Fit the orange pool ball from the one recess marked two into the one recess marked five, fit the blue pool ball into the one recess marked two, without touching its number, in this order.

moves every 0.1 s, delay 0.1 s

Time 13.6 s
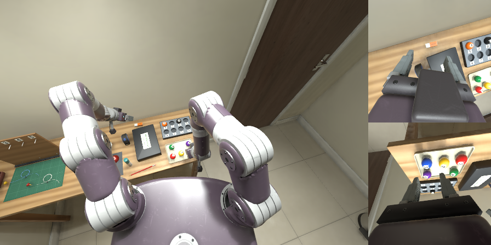C555 R511705340485589543406501466050e515584321 L405685388509585552599500483080e418577324

hold
R501499499
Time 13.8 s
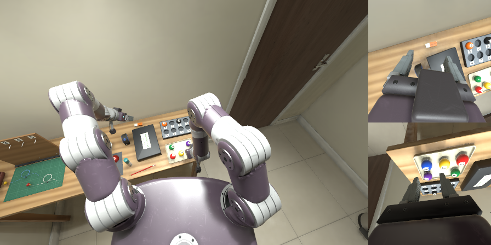C555 R510707340486589543405500469050e514586321 L405685388509585552599500483080e418577324

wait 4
R501499498 L502498499
R502499498
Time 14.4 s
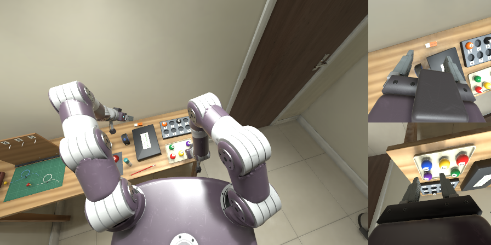C555 R510706340486589543405500469050e515586321 L405685388509585552599500483080e418578325

hold
hold
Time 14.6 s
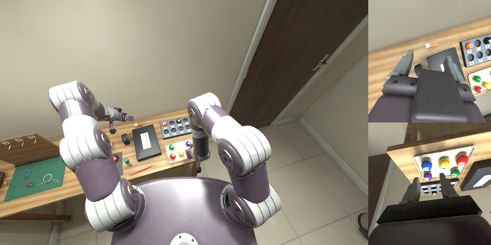C555 R511706340486589543405500468050e515586321 L405685388509585552599500483080e418577325

hold
R500504506500500500496
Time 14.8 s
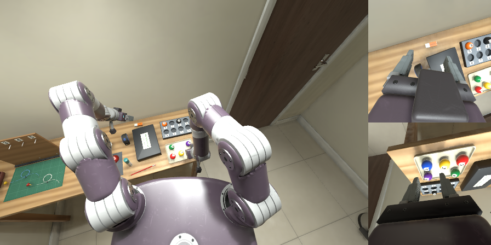C555 R511706340486589543405500468050e515586321 L405685388509585552599500483080e418577325

R500510513
R500520516
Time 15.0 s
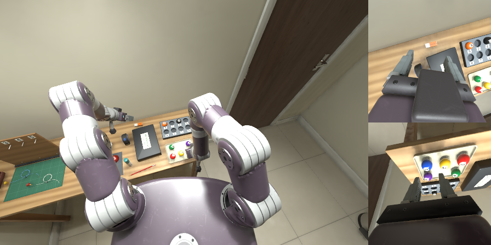C555 R510708342486589543405500468046e515586322 L405685388509585552599500483080e418577325

R500527515
R500526508
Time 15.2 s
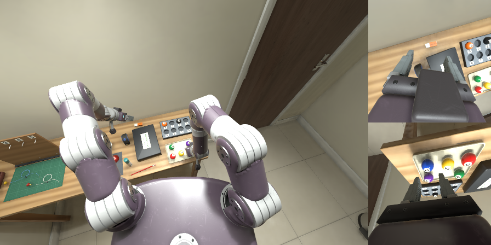C555 R510713345486589543405500468046e516590324 L405685388509585552599500483080e418577325

R501522502501500500497 L501499499
R501516499
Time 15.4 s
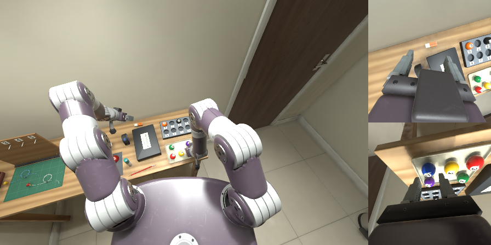C555 R510719347486589543405500468043e516597326 L405685388509585552599500483080e418577324

R501512498
R501506498
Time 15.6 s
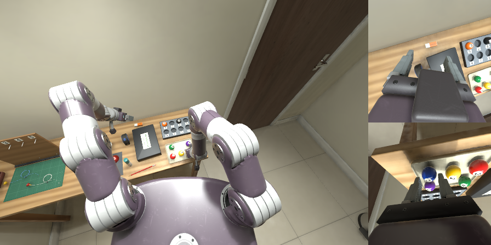C555 R510722347486589544405500468043e515601326 L405685388509585552599500483080e418577324

hold
hold
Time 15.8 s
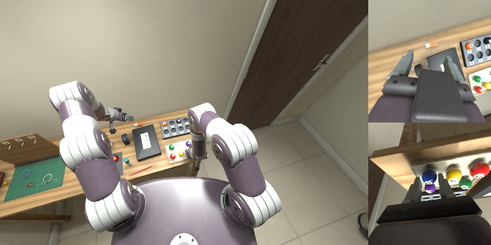C555 R510723347486589544405500468043e515603327 L405685388509585552599500483080e418577325

R501499499500500500490
hold
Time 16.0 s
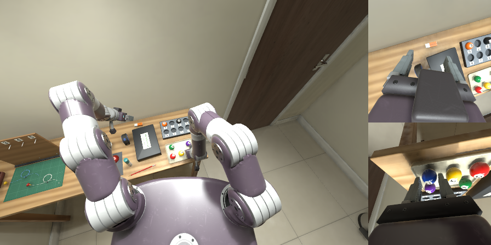C555 R510723347486589544405500468040e515603327 L405685388509585552599500483080e418577324

hold
hold
R501499499500500501496
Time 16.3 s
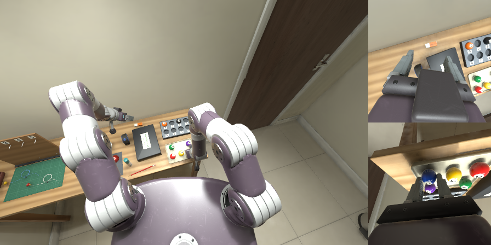C555 R510723347486589544405500468036e515603327 L405685388509585552599500483080e418577325

hold
R501499499500500500500
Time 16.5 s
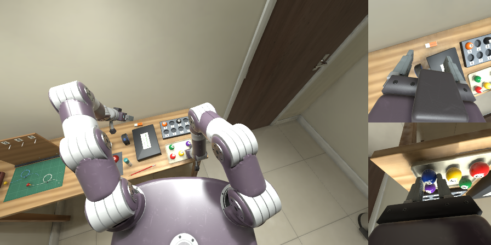C555 R510723347485589544405500468036e516603327 L405685388509585552599500483080e418577325

hold
hold
R501492500
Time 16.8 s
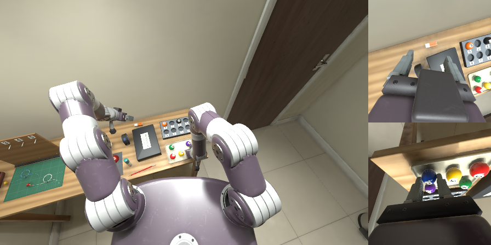C555 R510723347486589544405500468036e515603327 L405685388509585552599500483080e418577325

R501483500
R500473500
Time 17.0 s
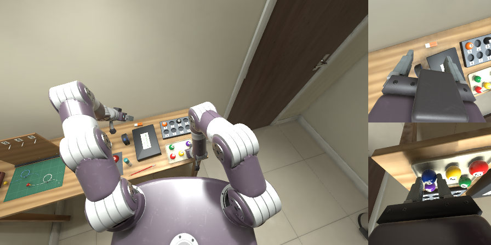C555 R510721347485589544405500468036e516601326 L405685388509585552599500483080e418577324

R498466503
R492460515501500500500
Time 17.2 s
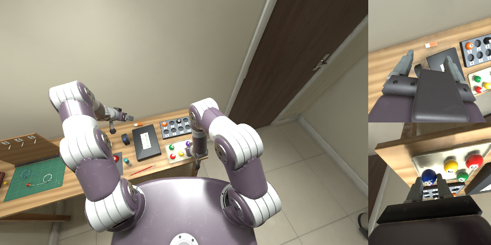C555 R510715347485589544405500468036e516596326 L405685388509585552599500483080e418577324

R484458528501499500500
R478464539501499500500
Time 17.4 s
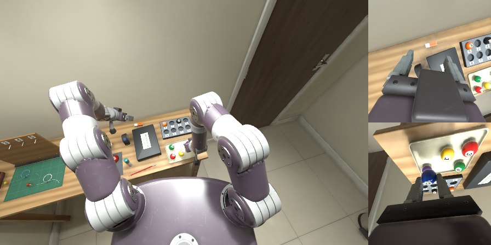C555 R506704353485588544405500468036e516583323 L405685388509585552599500483080e418577325

R474472547502499501500
R471481550503499501500
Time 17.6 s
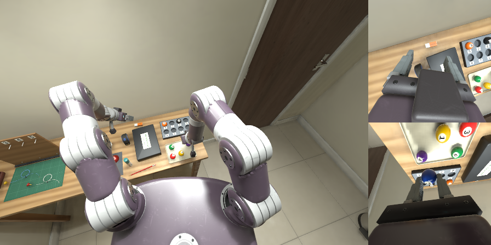C555 R502699361485588545405500467036e516580323 L405685388509585552599500483080e418577325

R470488552503499501500
R470496552504499502500
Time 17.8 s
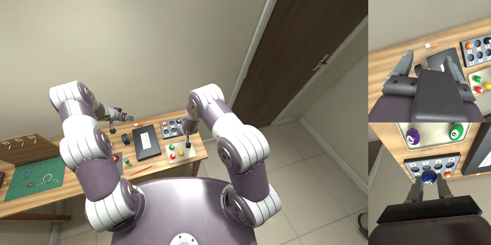C555 R494696375484587546406500467036e514580325 L405685388509585552599500483080e418577325

R472502551
R475508545503500501500
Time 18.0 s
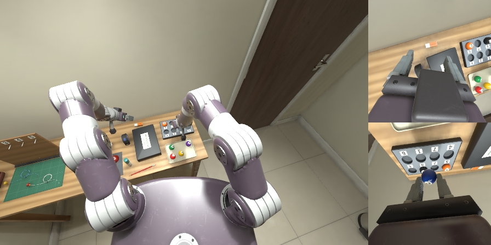C555 R489696384483586548406500466036e514582326 L405685388509585552599500483080e418577324

R478513539503500501500
R482515532503499501500
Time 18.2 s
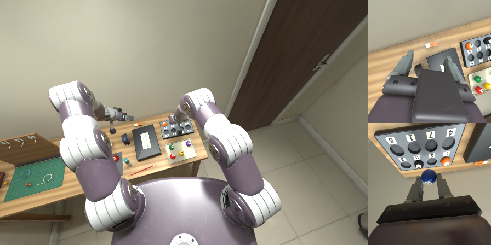C555 R483699393482586549406500466036e511588330 L405685388509585552599500483080e418577324

R488514521
R493513513
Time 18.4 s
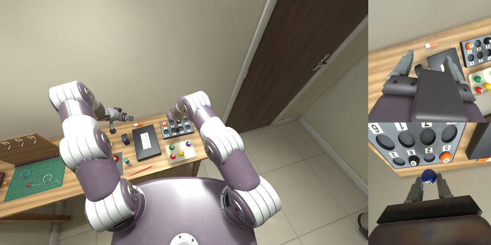C555 R480702400481585550406500465036e510595333 L405685388509585552599500483080e418577324

R495513509
R495514509501501500500 Le501502499
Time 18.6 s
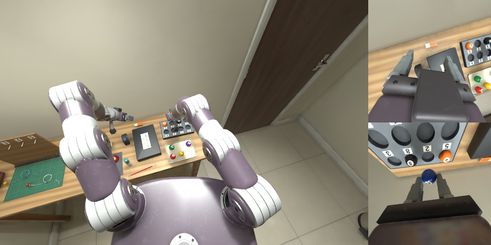C555 R478706402481584550406499465036e509600334 L405685388509585552599500483080e418578324

R496515508
R499516504
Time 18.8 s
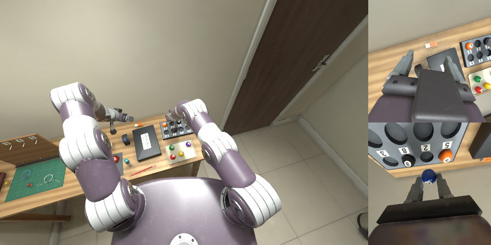C555 R477709404481584551406499466036e508605334 L405686388509585552599500483080e418578325

R500510502
R502507499
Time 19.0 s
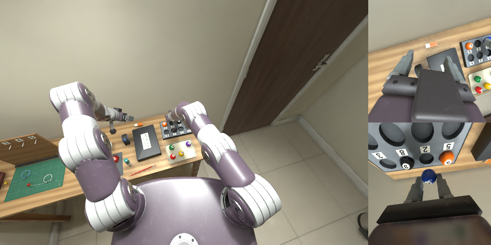C555 R476712405481583552406500466036e508609334 L405685388509585552599500483080e418578324

R502501499
hold
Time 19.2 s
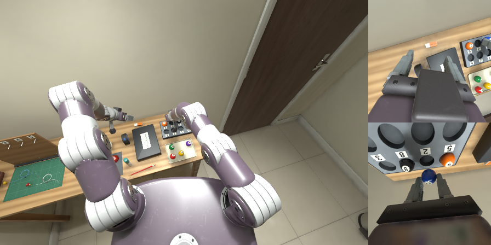C555 R476712406481584552406500466036e508611334 L405684388509585552599500483080e418577324

hold
hold
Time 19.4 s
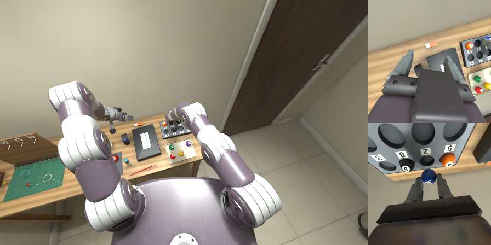C555 R476712406481584551406500466036e508611334 L405684388509585552599500483080e418577324

hold
hold
R502505497
